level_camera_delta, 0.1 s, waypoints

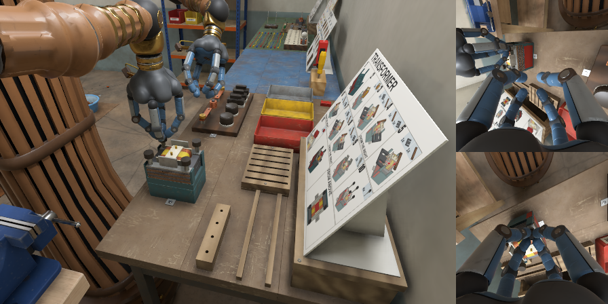R -183 383 637, 0 100 0, 99 0 11, 12, tips 0 -16 178, 15 0 177, -1 15 177, -16 0 177. L -86 337 818, -17 71 -68, -56 50 66, 35, tips 0 28 179, 27 0 179, 0 -28 179, -28 0 178. Base. Camera 542, 0 58 82, 100 0 0

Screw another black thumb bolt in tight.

R500502500500572499489t500503498i496500498m500495498r505500497 L500500500499500500501t500500500i501500500m500500500r500500500 B500500500
